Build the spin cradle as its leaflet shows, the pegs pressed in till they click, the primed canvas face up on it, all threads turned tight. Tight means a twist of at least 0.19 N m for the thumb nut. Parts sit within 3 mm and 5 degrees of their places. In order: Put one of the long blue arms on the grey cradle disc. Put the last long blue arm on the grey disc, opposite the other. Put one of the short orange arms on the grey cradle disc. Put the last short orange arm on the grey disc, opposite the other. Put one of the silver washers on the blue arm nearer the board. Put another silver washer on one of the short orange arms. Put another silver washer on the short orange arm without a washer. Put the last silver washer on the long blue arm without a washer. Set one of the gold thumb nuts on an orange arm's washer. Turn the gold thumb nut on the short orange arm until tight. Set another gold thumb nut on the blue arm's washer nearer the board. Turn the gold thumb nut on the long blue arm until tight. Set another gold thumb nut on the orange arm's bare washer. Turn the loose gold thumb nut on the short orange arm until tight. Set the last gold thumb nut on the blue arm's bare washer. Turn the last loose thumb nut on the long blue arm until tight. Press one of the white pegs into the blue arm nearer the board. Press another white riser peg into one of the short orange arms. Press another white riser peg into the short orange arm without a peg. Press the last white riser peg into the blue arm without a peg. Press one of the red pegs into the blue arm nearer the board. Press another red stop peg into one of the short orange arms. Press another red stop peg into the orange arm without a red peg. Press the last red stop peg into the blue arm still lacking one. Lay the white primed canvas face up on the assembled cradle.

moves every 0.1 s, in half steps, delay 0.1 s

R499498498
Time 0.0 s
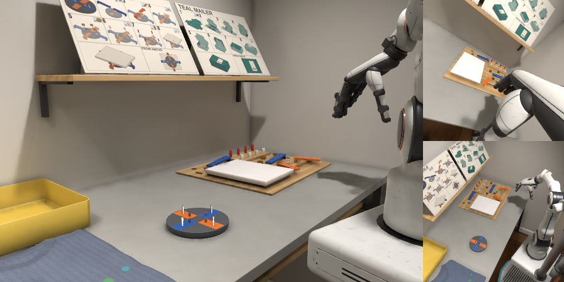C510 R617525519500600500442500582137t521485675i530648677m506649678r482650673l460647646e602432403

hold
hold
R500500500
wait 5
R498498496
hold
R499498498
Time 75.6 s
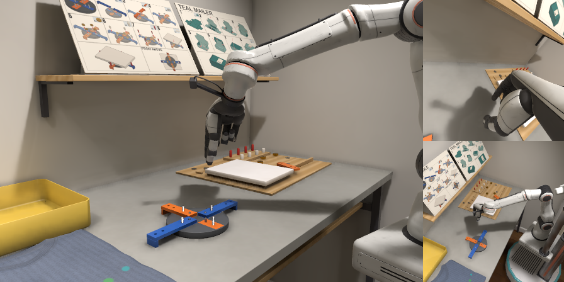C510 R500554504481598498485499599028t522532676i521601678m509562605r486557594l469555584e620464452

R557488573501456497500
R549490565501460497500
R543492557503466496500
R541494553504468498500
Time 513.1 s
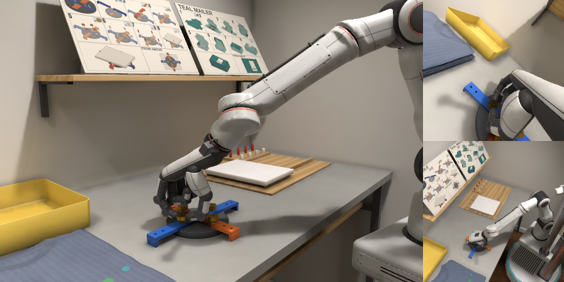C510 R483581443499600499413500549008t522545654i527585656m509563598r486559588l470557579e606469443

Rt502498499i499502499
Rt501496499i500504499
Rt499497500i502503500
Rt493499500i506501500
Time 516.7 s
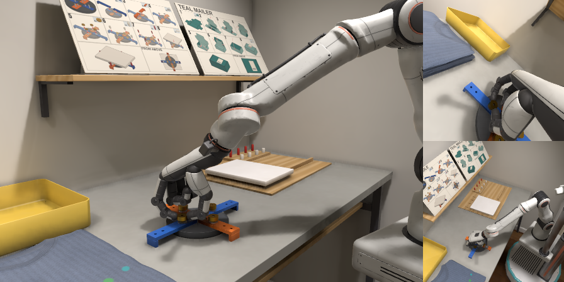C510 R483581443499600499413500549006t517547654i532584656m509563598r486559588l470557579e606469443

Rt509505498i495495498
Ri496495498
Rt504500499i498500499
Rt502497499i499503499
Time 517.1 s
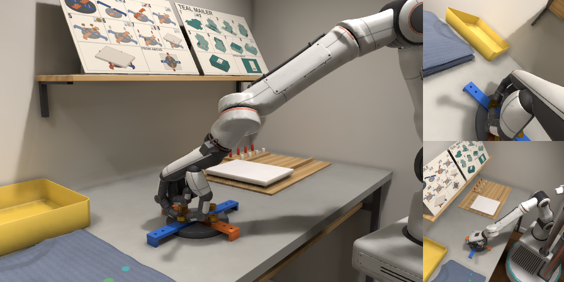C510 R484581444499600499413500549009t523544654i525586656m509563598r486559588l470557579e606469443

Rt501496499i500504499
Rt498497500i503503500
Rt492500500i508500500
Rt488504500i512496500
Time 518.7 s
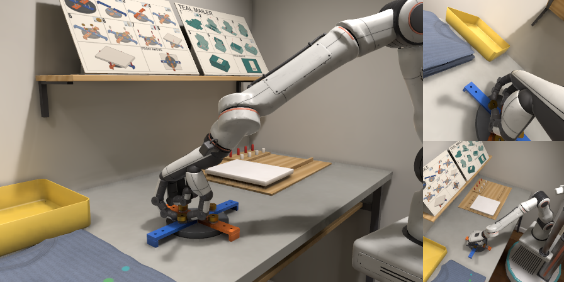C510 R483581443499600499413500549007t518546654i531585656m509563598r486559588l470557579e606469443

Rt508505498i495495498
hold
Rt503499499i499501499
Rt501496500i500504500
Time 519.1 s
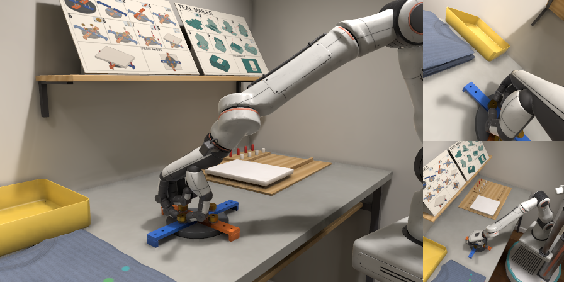C510 R483581444499600499413500549009t523545654i525586656m509563598r486559588l470557579e606469443

Rt500496500i501504500
Rt495498500i506502500
Rt490502500i511498500
Rt487505500i513495500
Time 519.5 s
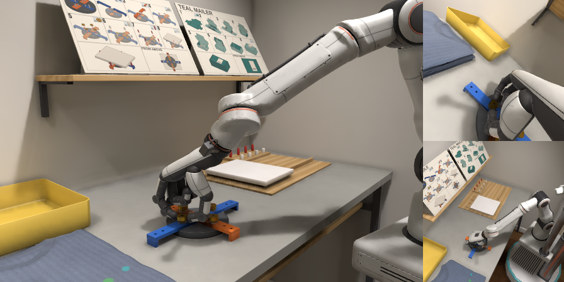C510 R483581443499600499413500549014t520541654i530590656m509563598r486559588l470557579e606469443

Rt490506500i509494500
Rt496506499i502494499
Rt502507499i497493498
Rt505508499i495493498
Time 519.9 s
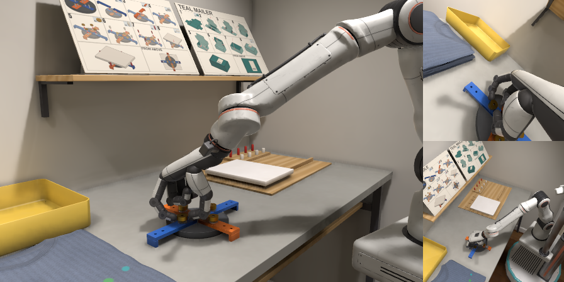C510 R483581443499600499413500549003t509548653i540583656m509563598r486559588l470557579e606469443

Rt506505499
Ri496495498
Rt506503498i496495497
Rt507503498i495496497
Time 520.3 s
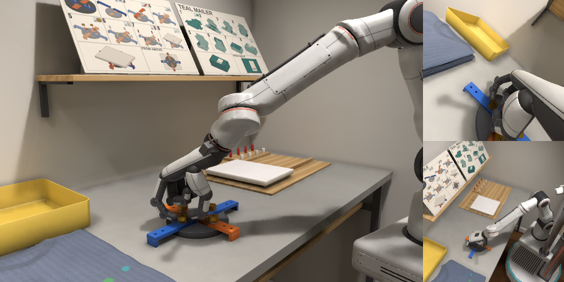C510 R483581443499600499413500549002t512550654i537582657m509563598r486559588l470557579e606469443

Rt508503498i494496497
Rt510503498i494496497
Rt509504498i494495497
Rt509505498i495495497
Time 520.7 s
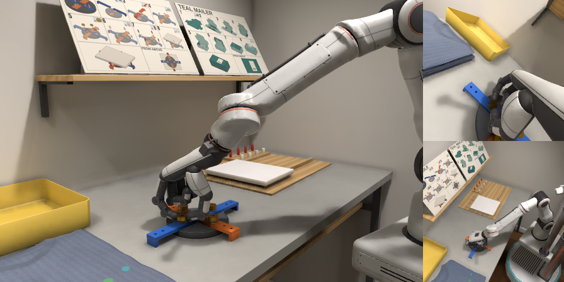C510 R483581444499600499413500549007t518546654i530585657m509563598r486559588l470557579e606469443

hold
Rt503499499i498500499
Rt502497499i500503499
Rt501496500i500504500
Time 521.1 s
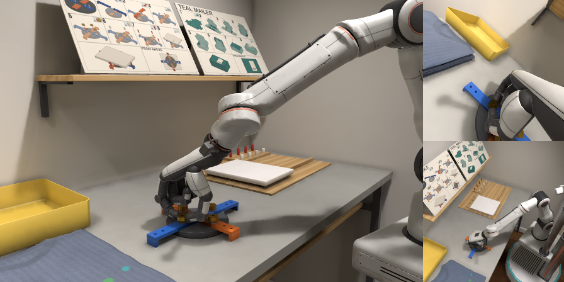C510 R483581444499600499413500549010t523544654i525587656m509563598r486559588l470557579e606469443

Rt497497500i504502500
Rt491500500i509499500
Rt487504500i512496500
Rt488506500i511494500
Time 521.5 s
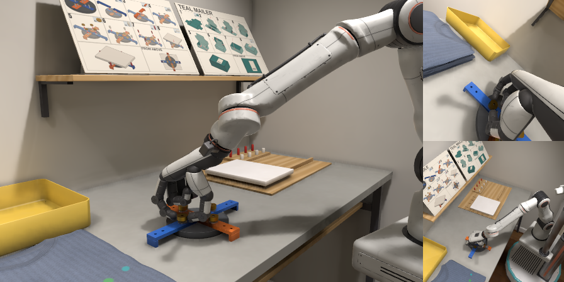C510 R483581443499600499413500549012t515542654i535588656m509563598r486559588l470557579e606469443

Rt494506500i505494500
Rt500507499i499494498
Rt505508499i496493498
Rt506506499i496493498
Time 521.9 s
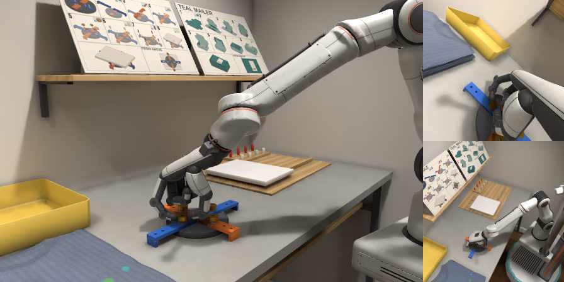C510 R483581443499600499413500549001t510550653i539582656m509563598r486559588l470557579e606469443

Ri496494498
Rt506503498i495495497
Rt507503498i495496497
Rt508503498i494496497
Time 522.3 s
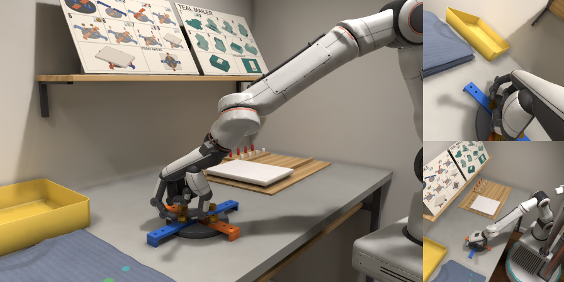C510 R483581443499600499413500549003t513549654i536583657m509563598r486559588l470557579e606469443

Rt509503498i494496497
Rt509504498i494495497
Rt508504498i495495497
Rt507505497i496494497
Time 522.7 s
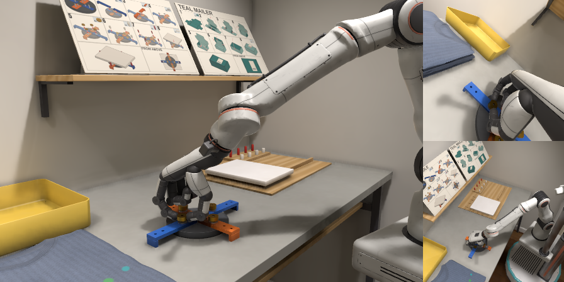C510 R483581444499600499413500549007t520546654i529585657m509563598r486559588l470557579e606469443

Rt503500499i497500499
Rt502498499i499502499
Rt501496500i500504500
Rt499497500i502503500
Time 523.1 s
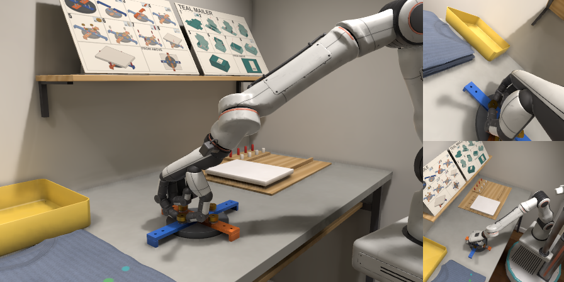C510 R483581443499600499413500549012t525543653i526588656m509563598r486559588l470557579e606469443

Rt493499500i507501500
Rt488502500i511497500
Rt487505500i512495500
Rt491506500i507494500
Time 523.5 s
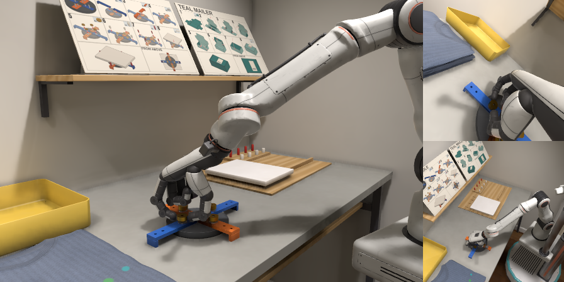C510 R483581443499600499413500549010t513544654i537587656m509563598r486559588l470557579e606469443

Rt498506500i502494499
Rt503507499i497493498
Rt505508499i495493498
Rt505505499
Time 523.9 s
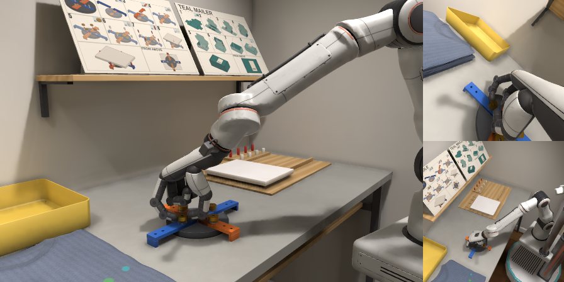C510 R483581443499600499413500549000t511550654i538581656m509563598r486559588l470557579e606469443

Rt505503499i496495498
Rt506503498i496496497
Rt507502498i495496497
Rt508503498i494496497
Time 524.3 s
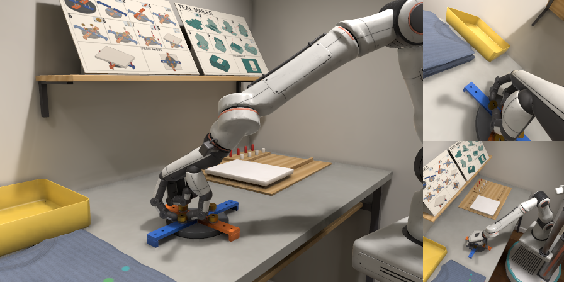C510 R483581443499600499413500549004t514548654i535583656m509563598r486559588l470557579e606469443

Rt509503498i494496497
Rt508504498i494496497
Rt507505497i495495497
Rt506505498
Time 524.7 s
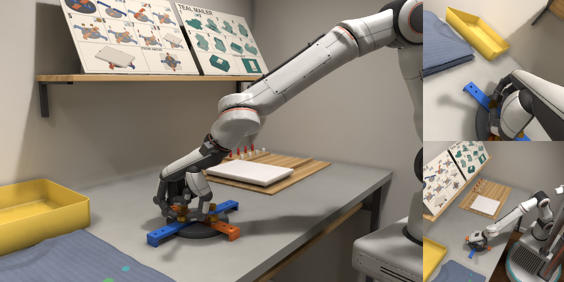C510 R483582443499600499413500549008t522546654i527585656m509563598r486559588l470557579e606469443

Rt503499499i499501499
Rt501496500i500504500
Rt500496500i501504500
Rt495498500i504502500
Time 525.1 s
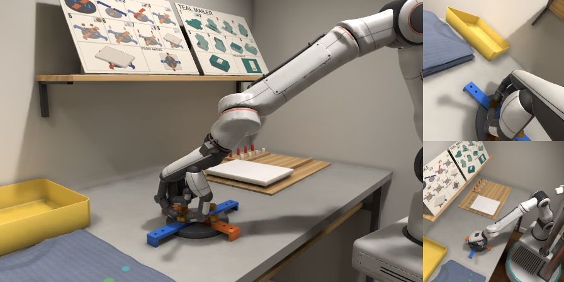C510 R483581443499600499413500549012t524543654i525588656m509563598r486559588l470557579e606469443

Rt490501500i510499500
Rt487504500i513496500
Rt489505500i510494500
Rt496506499i504494499
